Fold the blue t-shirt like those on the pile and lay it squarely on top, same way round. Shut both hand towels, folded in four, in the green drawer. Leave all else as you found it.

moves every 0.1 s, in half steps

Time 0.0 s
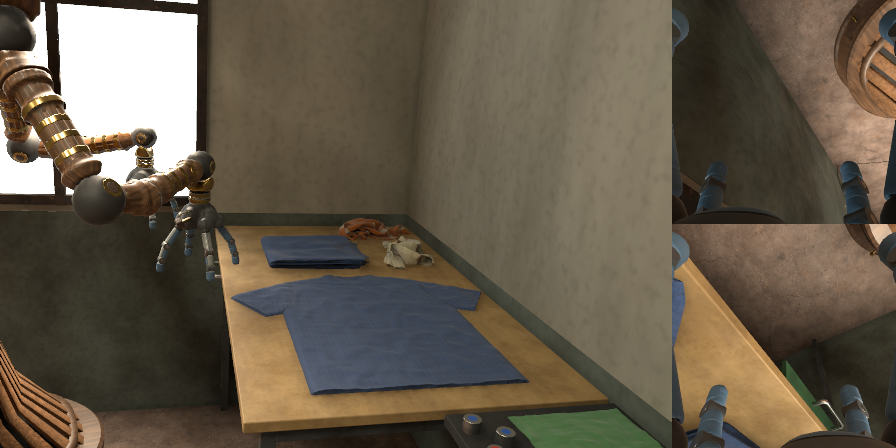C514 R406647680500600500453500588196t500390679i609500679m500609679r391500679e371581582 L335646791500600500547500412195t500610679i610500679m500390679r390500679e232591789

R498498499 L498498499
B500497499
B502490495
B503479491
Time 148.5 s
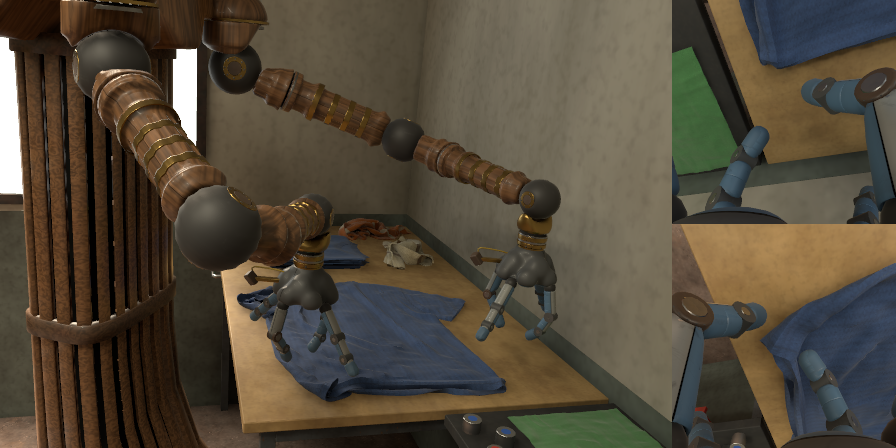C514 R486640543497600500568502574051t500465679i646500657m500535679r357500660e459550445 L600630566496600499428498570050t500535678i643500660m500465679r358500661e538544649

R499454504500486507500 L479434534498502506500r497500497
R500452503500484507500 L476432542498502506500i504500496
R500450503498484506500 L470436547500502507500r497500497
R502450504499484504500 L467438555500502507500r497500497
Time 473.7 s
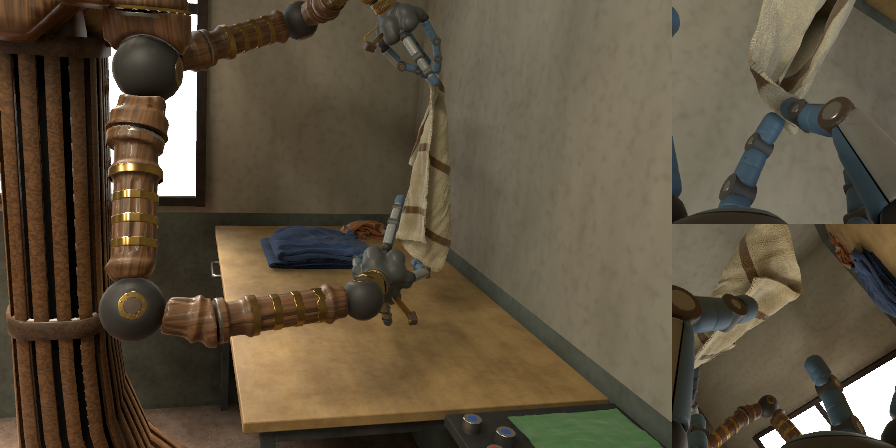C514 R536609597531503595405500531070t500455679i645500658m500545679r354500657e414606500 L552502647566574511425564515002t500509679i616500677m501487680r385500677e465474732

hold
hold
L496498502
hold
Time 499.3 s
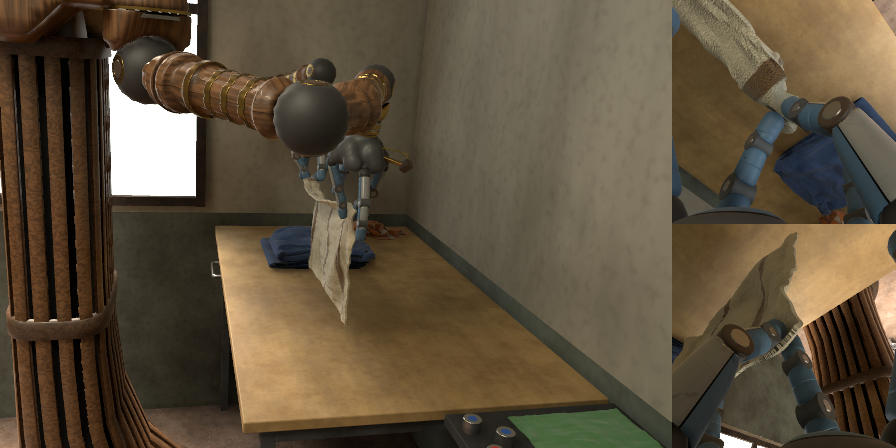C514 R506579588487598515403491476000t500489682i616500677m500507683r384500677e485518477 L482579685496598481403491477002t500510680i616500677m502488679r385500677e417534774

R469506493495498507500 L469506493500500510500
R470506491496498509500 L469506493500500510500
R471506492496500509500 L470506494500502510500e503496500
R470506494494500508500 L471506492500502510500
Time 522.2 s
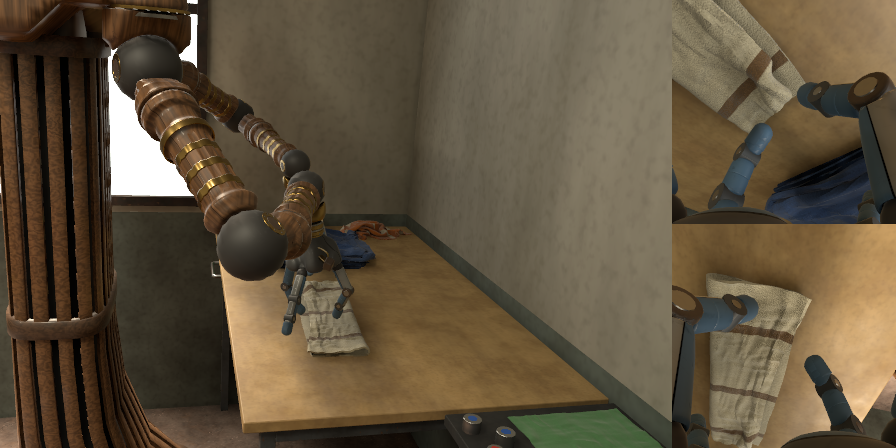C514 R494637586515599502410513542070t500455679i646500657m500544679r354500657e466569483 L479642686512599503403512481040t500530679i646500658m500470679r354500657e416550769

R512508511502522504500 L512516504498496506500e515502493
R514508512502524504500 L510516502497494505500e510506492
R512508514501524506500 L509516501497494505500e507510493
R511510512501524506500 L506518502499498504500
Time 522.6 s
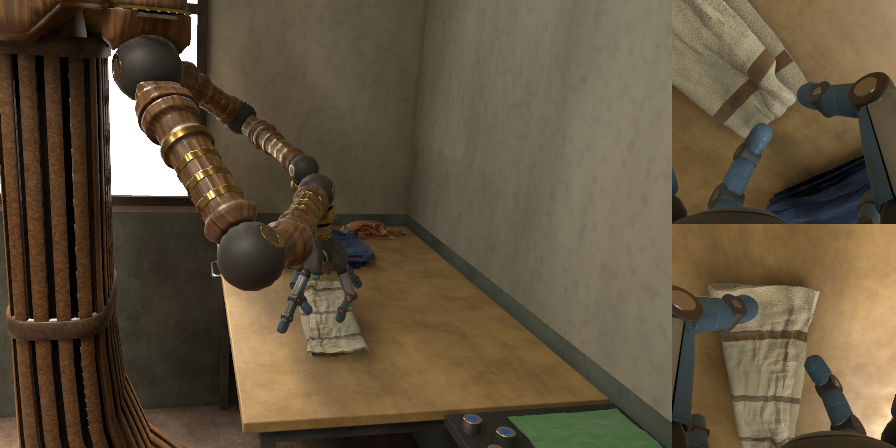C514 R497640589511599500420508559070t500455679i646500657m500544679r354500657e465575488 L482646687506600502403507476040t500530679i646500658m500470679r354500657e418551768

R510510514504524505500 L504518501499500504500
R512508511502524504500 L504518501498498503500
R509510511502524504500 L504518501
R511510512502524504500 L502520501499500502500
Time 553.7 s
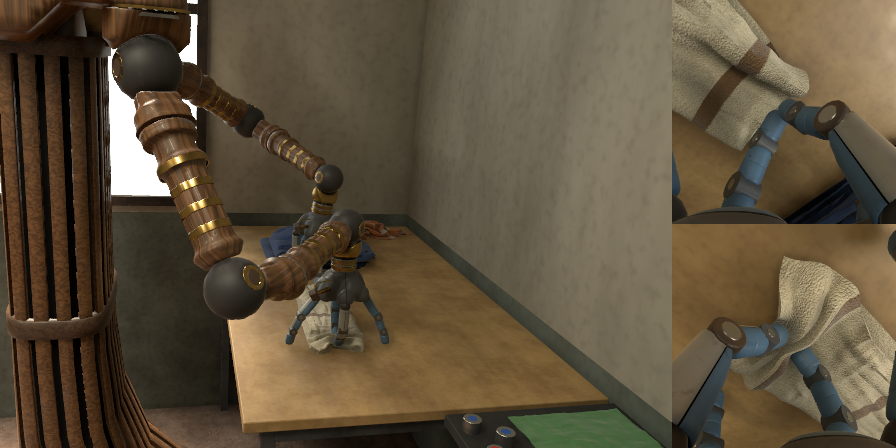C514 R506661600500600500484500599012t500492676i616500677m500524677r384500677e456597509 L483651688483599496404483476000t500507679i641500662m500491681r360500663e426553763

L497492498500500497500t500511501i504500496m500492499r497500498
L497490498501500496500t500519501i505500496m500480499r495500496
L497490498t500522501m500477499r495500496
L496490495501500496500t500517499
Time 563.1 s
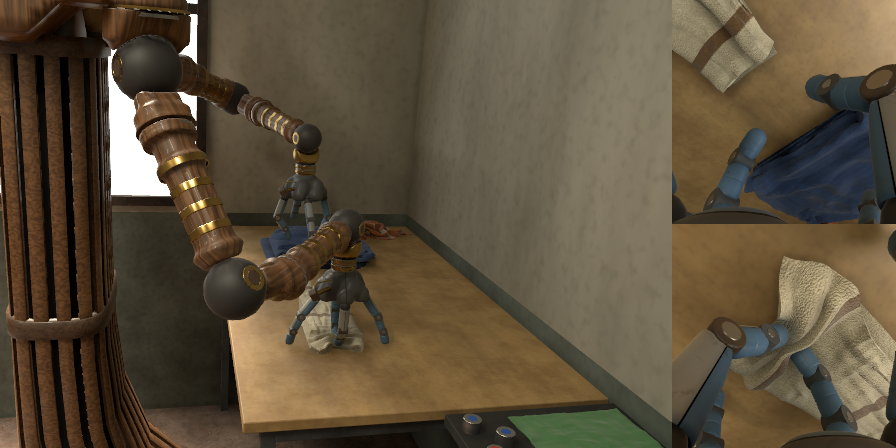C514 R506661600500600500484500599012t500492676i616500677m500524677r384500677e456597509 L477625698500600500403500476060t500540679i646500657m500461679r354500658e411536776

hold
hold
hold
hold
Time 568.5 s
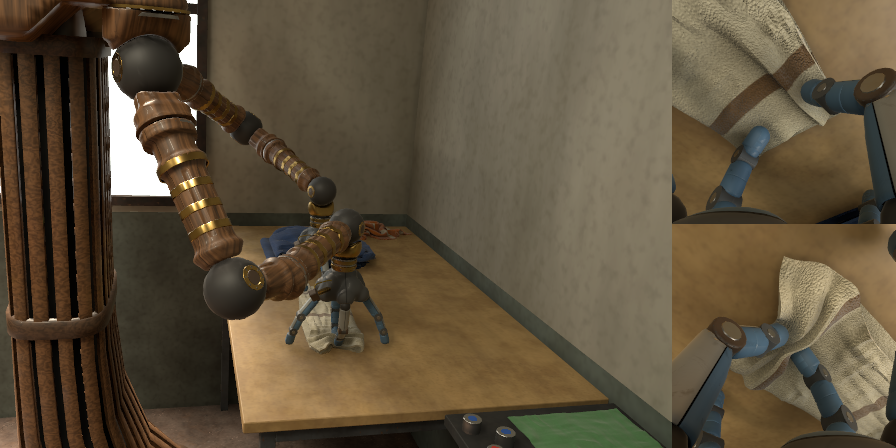C514 R506661600500600500484500599012t500492676i616500677m500524677r384500677e456597509 L491661684500600497403500476049t500535678i646500658m500465679r354500658e424558761

L507502500t500508501m500492501
L521502505t500516500m500484500
L530500506t500522500m500476500
L533500509t500521499m500475500
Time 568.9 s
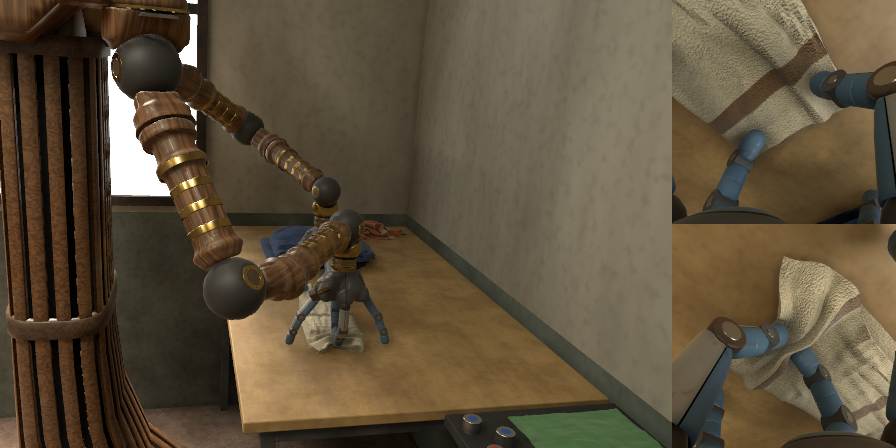C514 R506661600500600500484500599012t500492676i616500677m500524677r384500677e456597509 L495661685500600496403499476073t500548678i646500658m500455678r354500658e426558760

L533502509t500515499m500479499
L533502509
L533500509t500499500i500500501m500501500r501500501
L535500510t500492500i495500504m500511500r505500504
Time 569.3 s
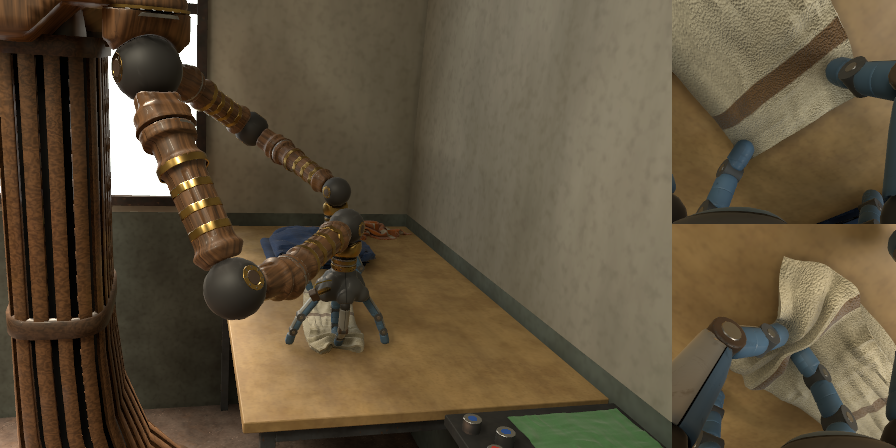C514 R506661600500600500484500599012t500492676i616500677m500524677r384500677e456597509 L502661687500600496403499476101t500561677i646500657m500441677r354500658e430558758

L533502509t500488500i493500506m500518499r508500506
L533500509t500490499i490500509r508500506
L533500509t500493499i493500506m500508499r508500506
L533502509t500494500i495500504m500504500r508500506
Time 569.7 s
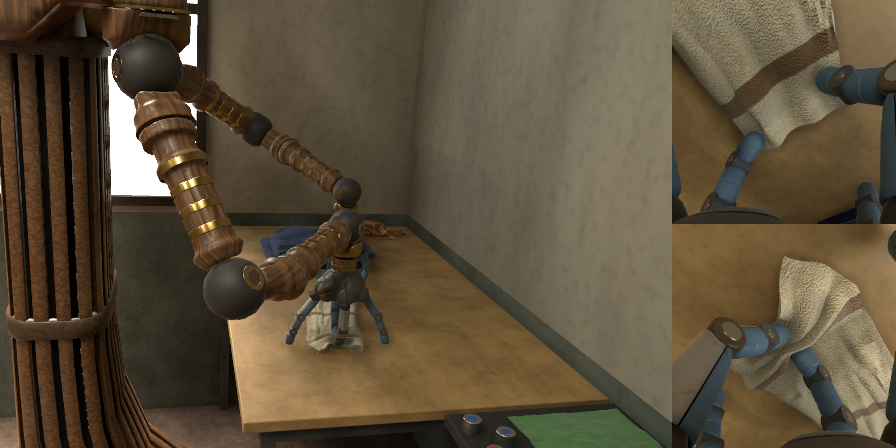C514 R506661600500600500484500599012t500492676i616500677m500524677r384500677e456597509 L509661689500600496403499476072t500550677i635500667m500459676r363500664e433558755

L531500507t500497500i495500503m500500501r508500505
L531500507t500499501i498500501m499498502r508500505
L524500507t500500501i502500498m499497502r507500504
L512500504i501500499m499497502r501500501
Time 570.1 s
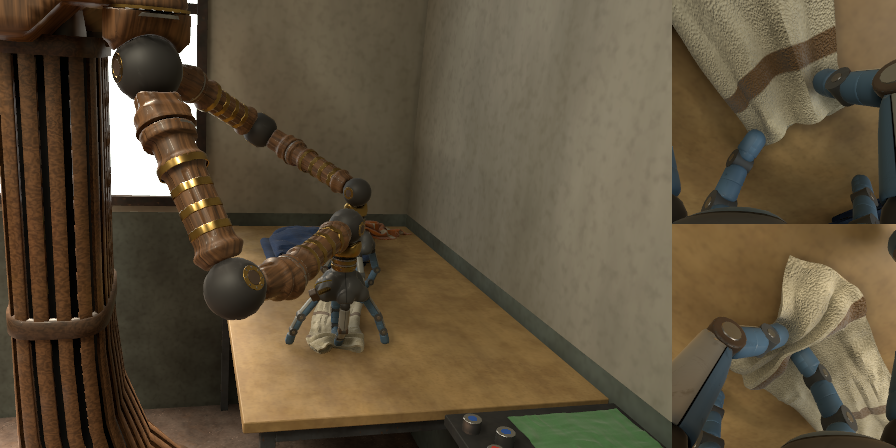C514 R506661600500600500484500599012t500492676i616500677m500524677r384500677e456597509 L516661690500600496403499476069t500548678i631500669m501460676r372500670e437558753

Li501500499m499497502r496500498
Li502500498r493500496
Li505500496r492500495
Li506500496r493500495
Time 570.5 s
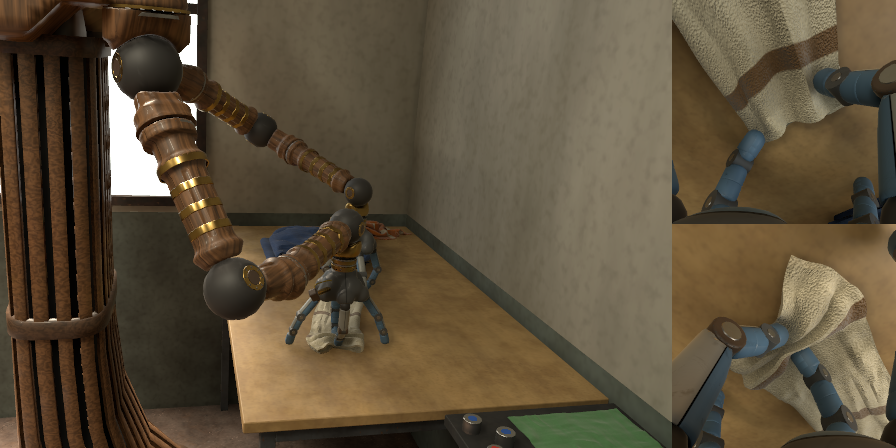C514 R506661600500600500484500599012t500492676i616500677m500524677r384500677e456597509 L517661691500600496403499476070t500549678i633500667m500459678r367500667e437558753

Li506500496m500498501r494500496
L498492499i505500497r495500496
L498480499503500500500i503500497r496500497
L497468500504500498500i502500498
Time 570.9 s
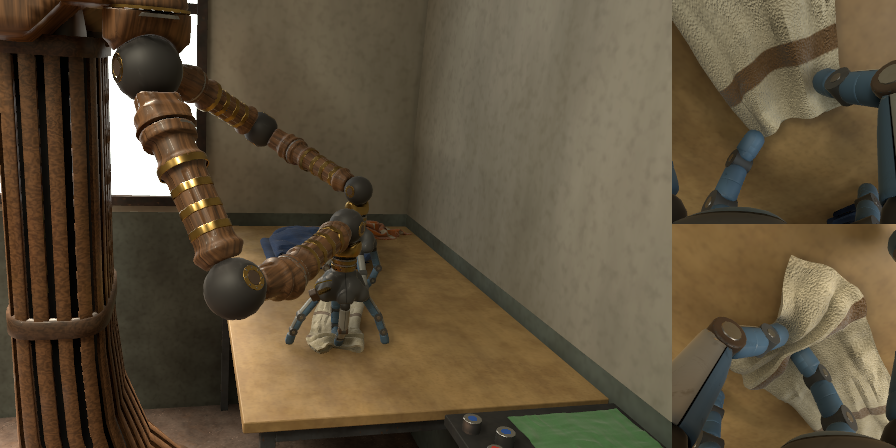C514 R506661600500600500484500599012t500492676i616500677m500524677r384500677e456597509 L517659691500600497403499476071t500548678i640500663m501457678r360500663e437557753

L497462498504500498500i502500498r498500498
L497458500t500504501i506500495m499491501r495500496
L497456500504500501500t500505501m499490501r495500496e511474505
L497454500m500491500e513470506
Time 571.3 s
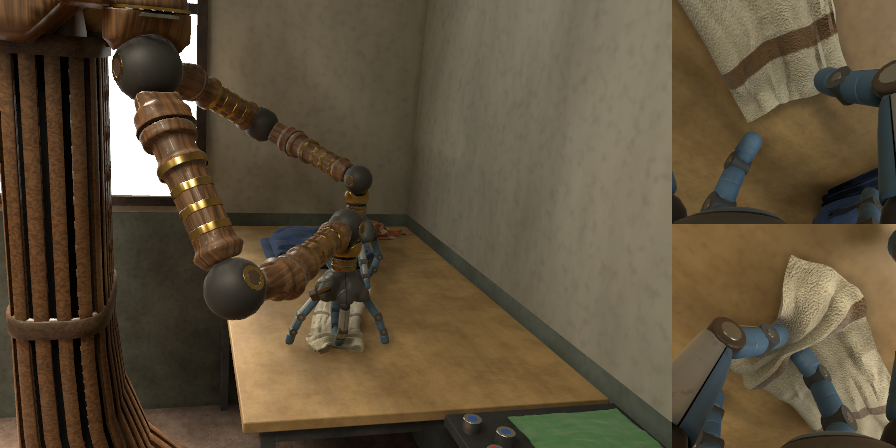C514 R506661600500600500484500599012t500492676i616500677m500524677r384500677e456597509 L516650691501600500403501476079t500550679i645500659m500451679r355500658e438553755

L494454501
L490454503
L488452506
L485452507
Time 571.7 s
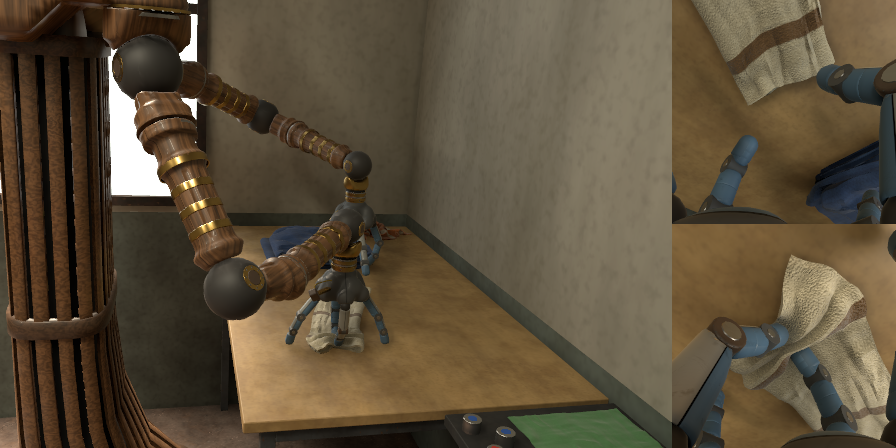C514 R506661600500600500484500599012t500492676i616500677m500524677r384500677e456597509 L515640692501600501403501476085t500552679i646500658m500447679r354500657e437548758

L483454510e493472517
L480456511
L479456510
L478456511
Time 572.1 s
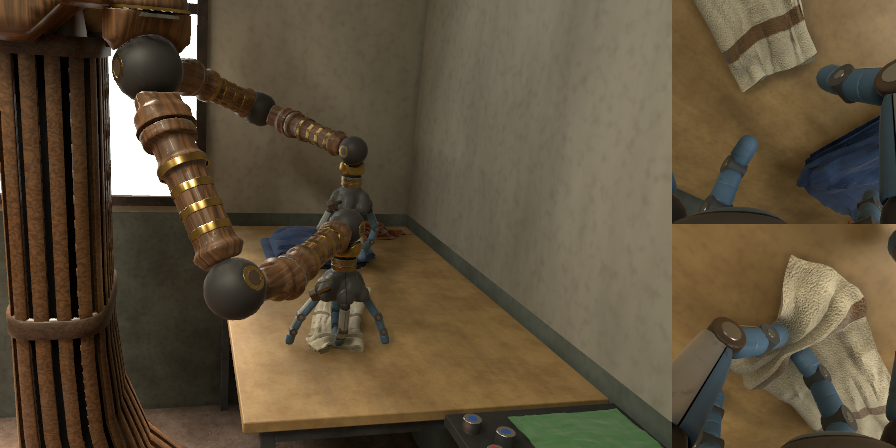C514 R506661600500600500484500599012t500492676i616500677m500524677r384500677e456597509 L512632694501600501403501476086t500552679i646500658m500447679r354500657e434542763

L476458513
L474462513
L474464513
L476466513e484478516
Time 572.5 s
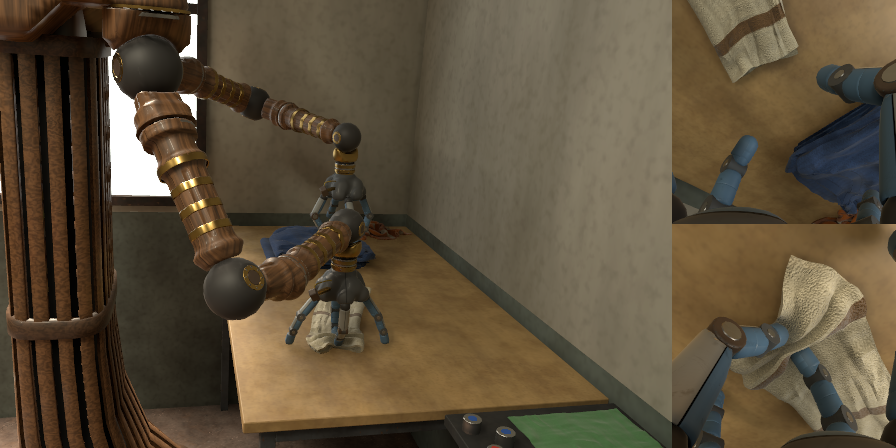C514 R506661600500600500484500599012t500492676i616500677m500524677r384500677e456597509 L506622697501600501403501476086t500552679i646500658m500447679r354500657e429538767

L478470511
L483478507
L490488503
hold
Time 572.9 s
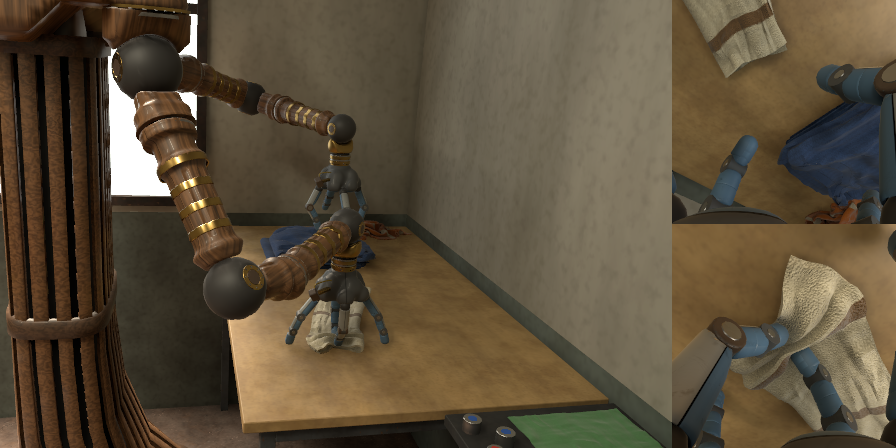C514 R506661600500600500484500599012t500492676i616500677m500524677r384500677e456597509 L502617699501600500403501476086t500552679i646500658m500447679r354500657e426535770

hold
R498494499498502499500 L488496506500508500500
R499484502 L475492514500514500500
R497478505497504500500 L469490520500516500500
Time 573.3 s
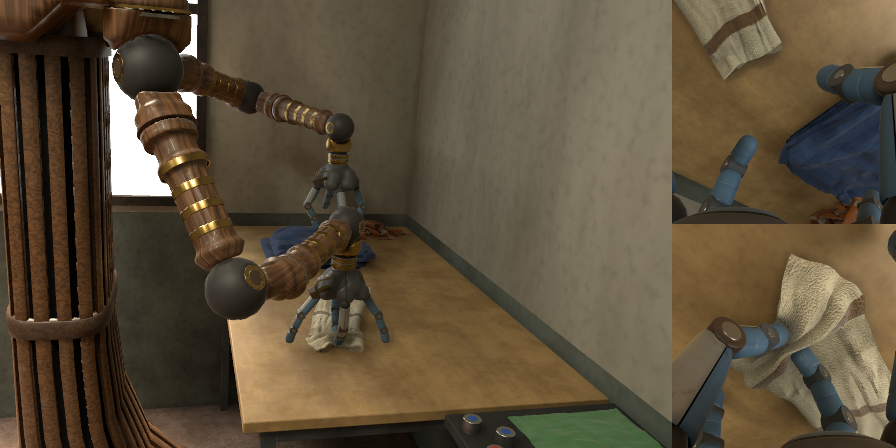C514 R507660600500600499485501599012t500492676i616500677m500523677r384500677e456597509 L500617701501600500402501481086t500552679i646500658m500447679r354500657e423534771

R497474505497504500500 L468490521500518500500
R498474506497504500500 L466490520499518502500
R500476507m500486493 L466490520499518502500
R499476509497504500500e522492510 L466490520502520501500e472478515
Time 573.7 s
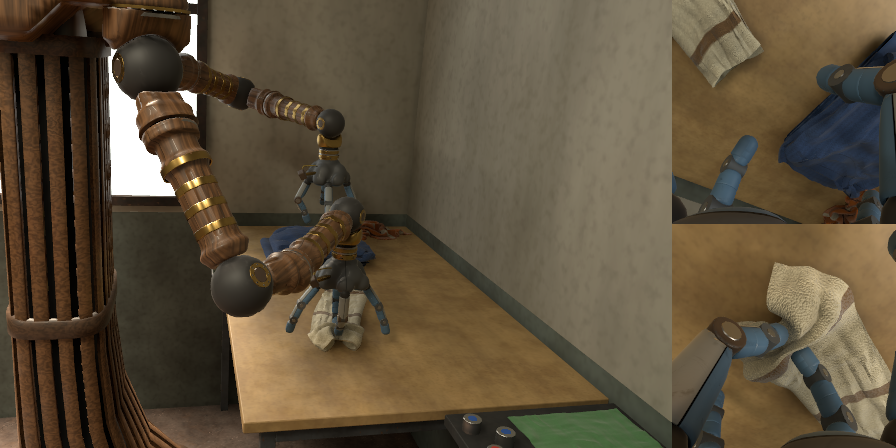C514 R506655602499600497488503599012t500492676i616500677m500523677r384500677e459597511 L493615706501600500400501495086t500552679i646500658m500447679r354500657e415532775

R500474507496504499500e531484507 L466490520502520501500
R499476509e534480507 L463488521499522502500
R498476510498504499500e534480507 L463488521499522502500
R499476512497506500500e536480508 L463490521500522500500
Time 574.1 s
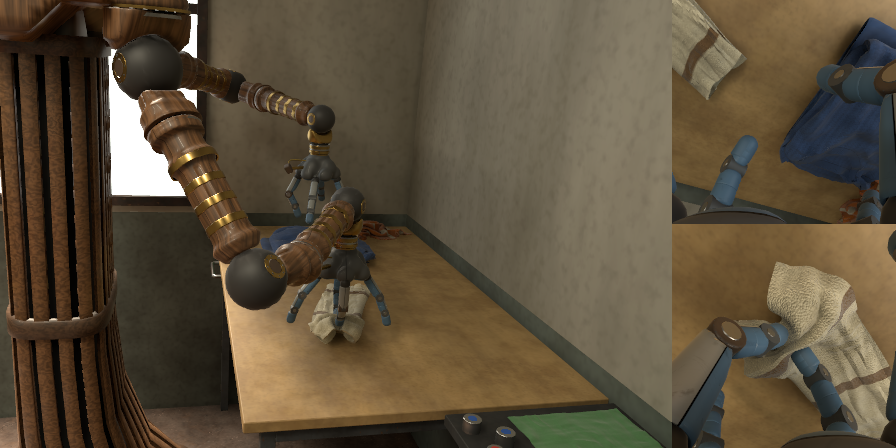C514 R506649604500600495491505599012t500492677i616500677m501523677r384500677e465593512 L486612711500600500401500512086t500552679i646500658m500447679r354500657e408527779

R501476513497504500500e538478512 L465490522502522501500
R502474514496504499500e545470512 L465490522502524501500
R499476516496504499500e552462512 L463492521500524500500
R500476517494504501500e556458515 L463492521499524502500
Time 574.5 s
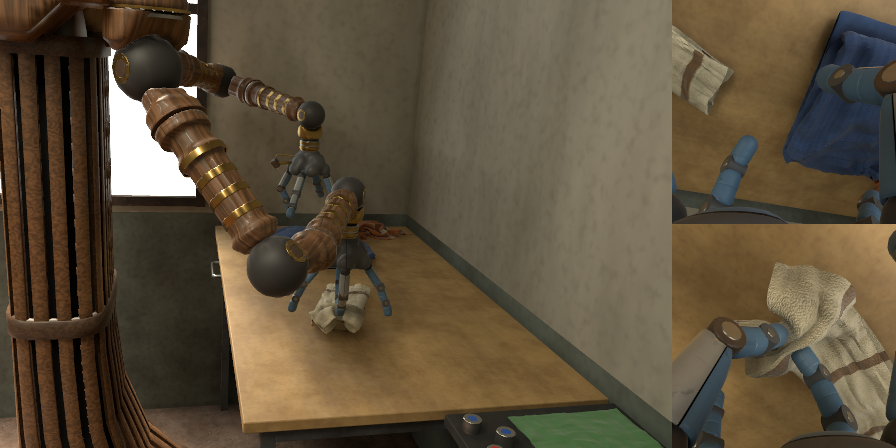C514 R507644607500600491494508599012t500492677i616500677m501523677r384500677e475587515 L478611716500600500404500529086t500552679i646500658m500447679r354500657e399523782

R501476520496504502500e555456519 L465492519500524503500
R503476524497506500500e556454522 L466492518502524501500
R503478524496506499500e553452525 L467492519500524500500
R501478523494504501500e553452529 L467492519500524500500
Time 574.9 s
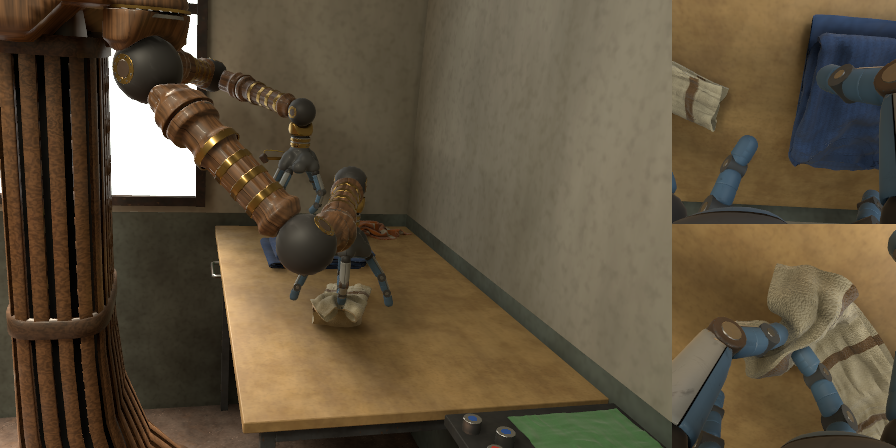C514 R507639613499599488498512599012t500492677i616500677m501523677r384500677e487577519 L471609721500600500412500547086t500552679i646500658m500447679r354500657e390519783

R500480524494504501500e550452530 L466494518500524500500
R502482526497504500500e548450533 L467496516500524500500
R503482527497504500500e545448534 L470494515500524500500
R503482527496504499500e544448538 L470494515500524500500
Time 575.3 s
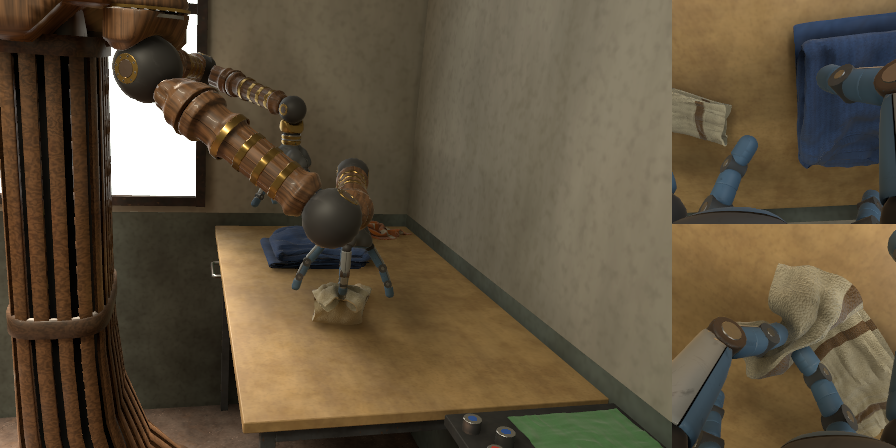C514 R508635619499599484501516599012t500491677i616500677m501523676r384500677e497566526 L464609725500600500422500563086t500552679i646500658m500447679r354500657e381515784

R502482528496504499500e543446543 L471494514502524501500
R501482530494504501500e537452545 L471496514502524501500
R501484530494504501500e528466547 L474496513500522500500
R503488531496506499500e526466547 L474496513500522500500
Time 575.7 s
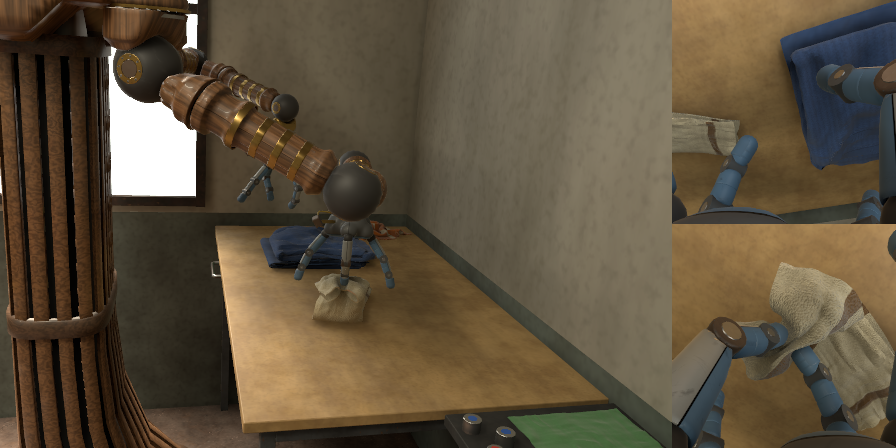C514 R509632625498598480504520598012t500491677i616500677m502522676r384500677e505556536 L459608728500600500433499575086t500552679i646500658m500447679r354500657e374512785

R503490531496504499500e526460547 L475496512500522500500
R503492531496504499500e519470550 L476494510500520500500
R501496533497504500500e510488548 L477496508500520500500
R501496533497502500500 L479496510500520500500
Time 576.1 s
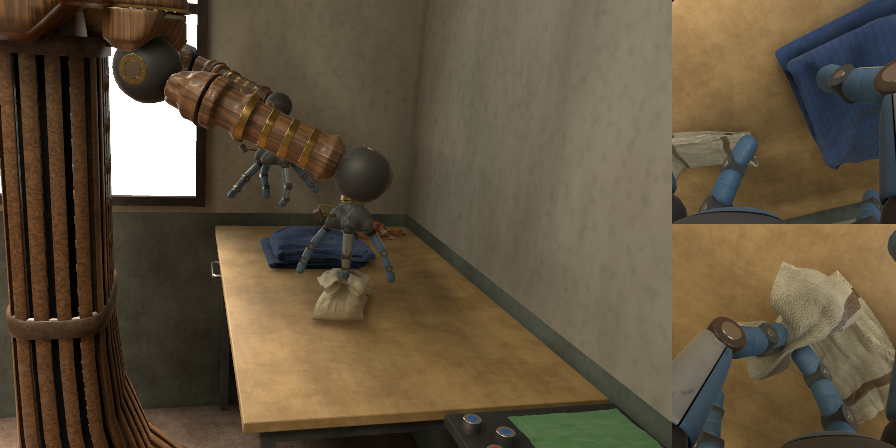C514 R510630633498597476508524597011t500491677i616500677m502522676r384500677e509550546 L453607731500600500448500586086t500552679i646500658m500447679r354500657e368509784

R503496531496502499500 L481496509500520500500
R503498531496502499500 L481498506500518500500
R501498533496502499500 L482498505502516501500
R501498533496502499500 L484498506502516501500
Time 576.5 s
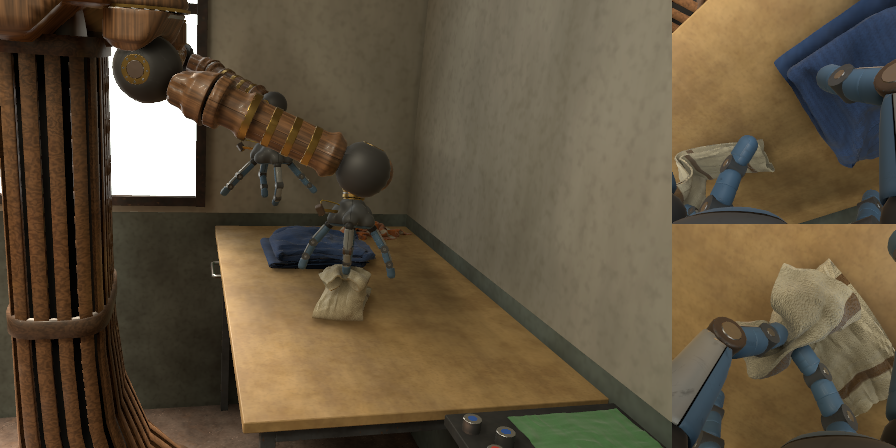C514 R510630640497596472509528596011t500491677i616500677m502522676r384500677e510549556 L449607733500600500461500592086t500552679i646500658m500447679r354500657e364506784

R503498531496502499500 L484498506500516500500
R503498531496500499500e507476553
R501500530496500499500e510460556
R504502529496500499500e504470557
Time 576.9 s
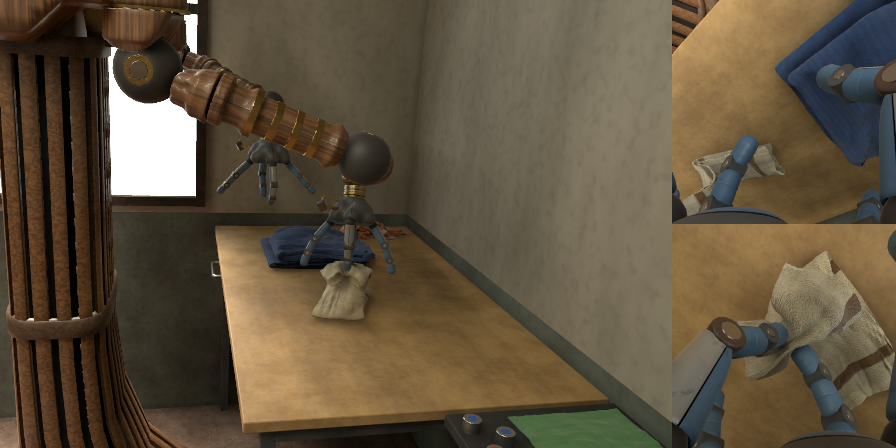C514 R511630648497595468510532594011t500491677i616500677m502522676r384500677e511545567 L447607734500600500468500595086t500552679i646500658m500447679r354500657e361505784

R504504529496500499500
R502508528496500499500
R501510527496500499500
R501510527496500499500
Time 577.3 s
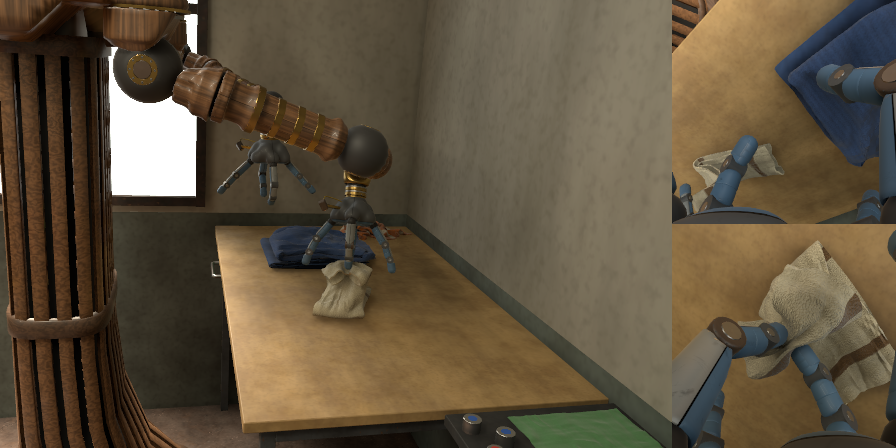C514 R512632654497594465510535593011t500491677i616500677m502522676r384500677e510544577 L447607734500600500468500595086t500552679i646500658m500447679r354500657e361505784

R502512526496500499500
R500512524496500499500
R500512522
R501512520497500500500
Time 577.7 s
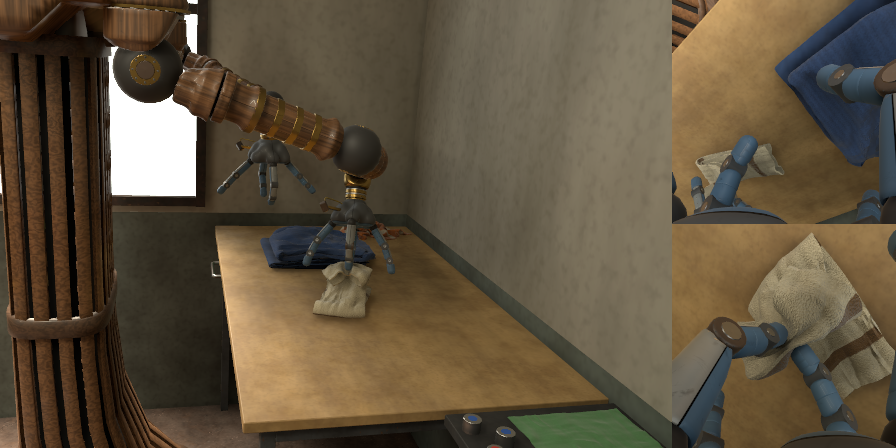C514 R512634660496592461510539592011t500491677i616500677m502522676r384500677e507545586 L447607734500600500468500595086t500552679i646500658m500447679r354500657e361505784

R501514520496500499500
R501514520
R500514517498500499500
R501514516497500500500
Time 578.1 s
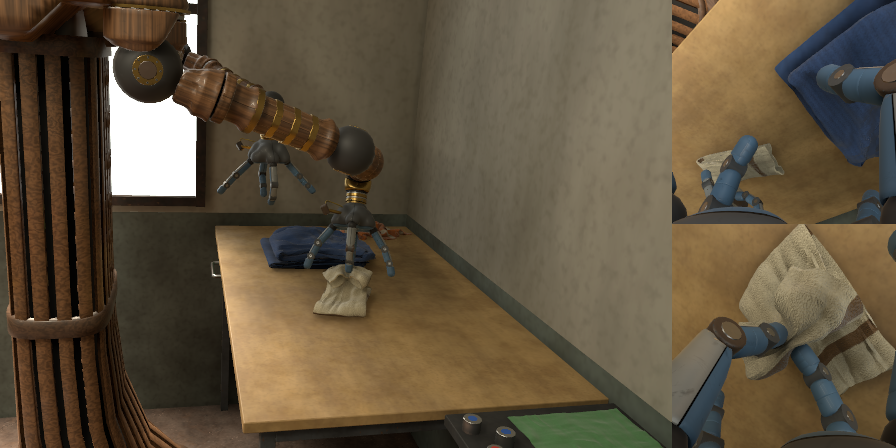C514 R513638665496591459510542590011t500491677i616500677m502521676r384500677e504546594 L447607735500600500468500595086t500552679i646500658m500447679r354500657e361505784

R500516514496500499500
R500516514
R500518514498498499500
R501518513497498500500
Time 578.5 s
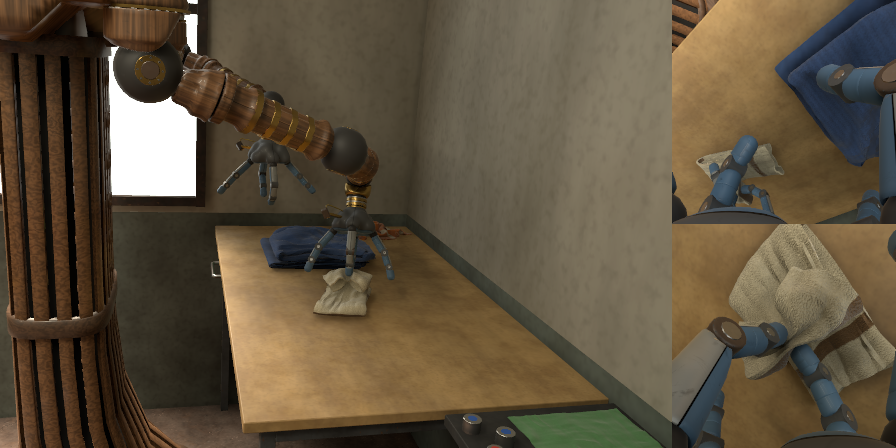C514 R513642669496590456510544589011t500491677i616500677m502521676r384500677e500548601 L447607734500600500468500595086t500552679i646500658m500447679r354500657e361505784

R499516509497500500500
R499508504
hold
hold
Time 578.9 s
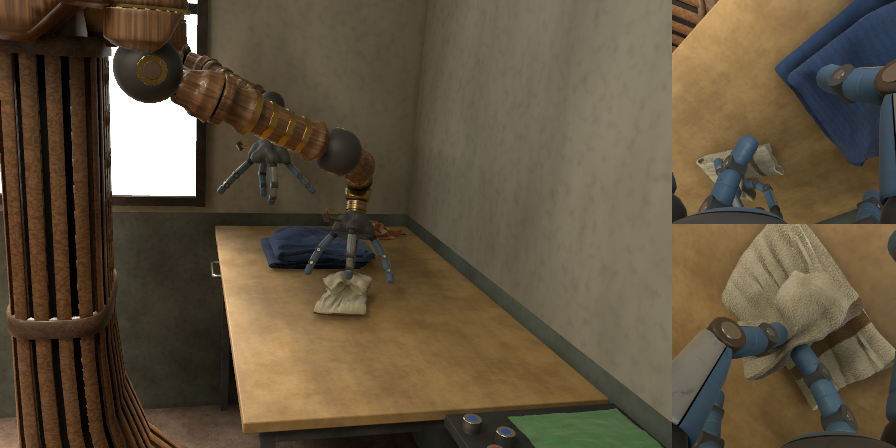C514 R514645671495589455509546589011t500491677i616500677m502521676r384500677e498549604 L447607735500600500468500595086t500552679i646500658m500447679r354500657e361505784

hold
hold
hold
R497502500
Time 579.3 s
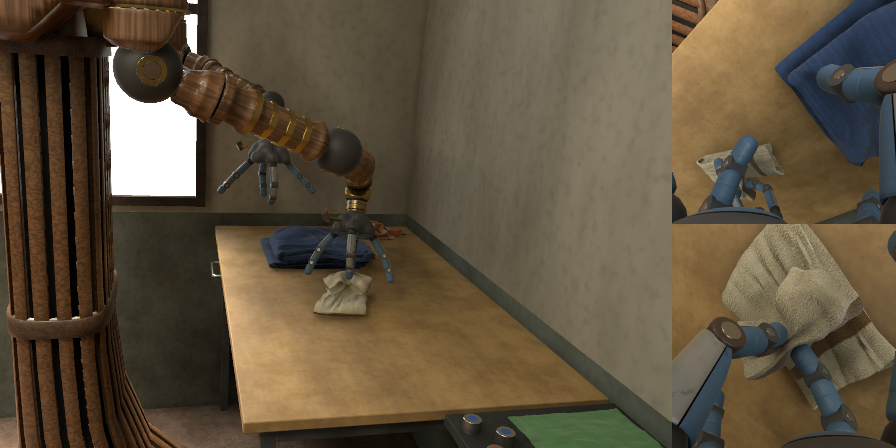C514 R514645671496589455509545589011t500491677i616500677m502521676r384500677e498549604 L447607734500600500468500595086t500552679i646500658m500447679r354500657e361505784

R496506502498500499500e488498524
R495508504e487498525
R497508505500498500500
R497512505
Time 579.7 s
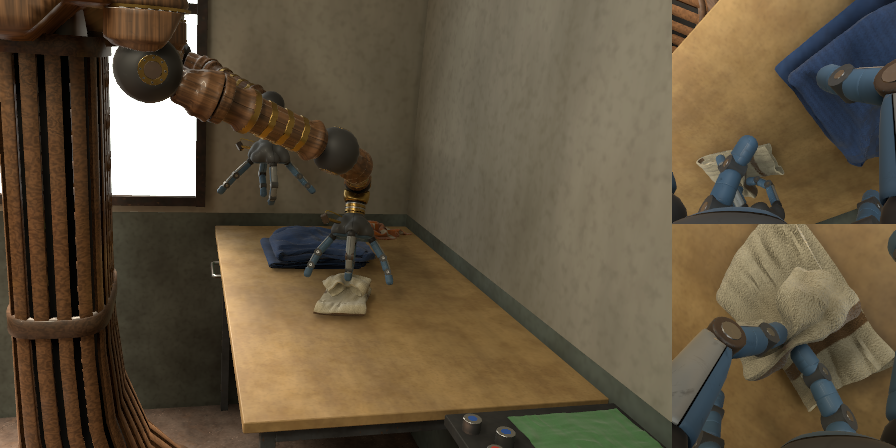C514 R513647672496589454509546588011t500491677i616500677m501521676r384500677e496549607 L447607735500600500467500595086t500552679i646500658m500447679r354500657e361505784

R497512505500498500500
R497510505
R494510505500498500500
R497512505
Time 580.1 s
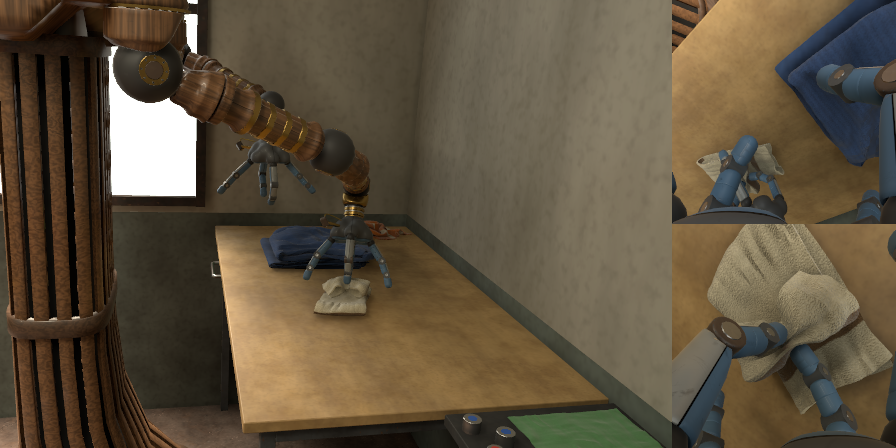C514 R513650674496589454508546588011t500491677i616500677m501521676r384500677e494550610 L447607734500600500468500595086t500552679i646500658m500447679r354500657e361505784

R497512505498498499500
R497510505
R495510504
R496510502500498500500
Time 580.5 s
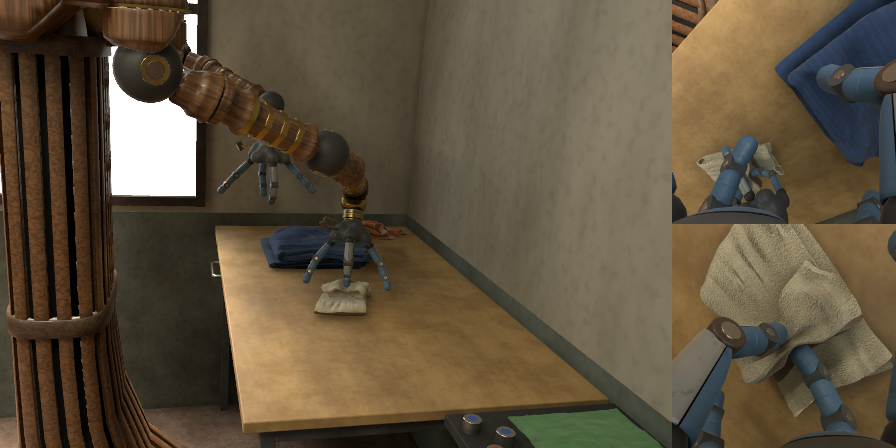C514 R512653675497588453507547588011t500491677i616500677m501521676r384500677e491552613 L447607735500600500468500595086t500552679i646500658m500447679r354500657e361505784

R495508504
hold
hold
hold
hold
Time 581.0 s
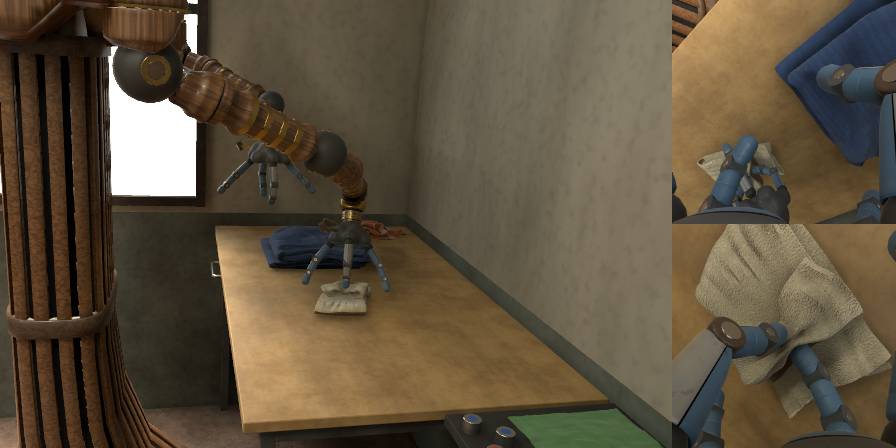C514 R512654676497588453506547588011t500491677i616500677m501521676r384500677e490552615 L447607734500600500468500595086t500552679i646500658m500447679r354500657e361505784

hold
R500498497
hold
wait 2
R498496496t500504497i503500499m499493496r497500499
